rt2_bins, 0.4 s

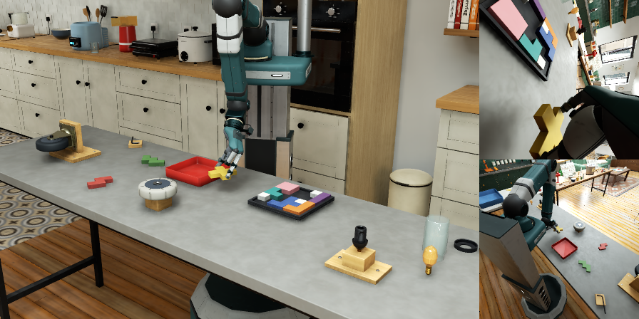R 420 -26 934, 28 -44 -86, 84 54 0, 58, tips 15 -2 125, 15 97 126, 6 45 63. Base. Camera 2084 397 1561, -92 -20 -33, -21 98 -1

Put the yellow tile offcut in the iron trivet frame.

0 133 219 123 128 129 188 142 128 128 128 128 128 128 128 128 128 128 128 128
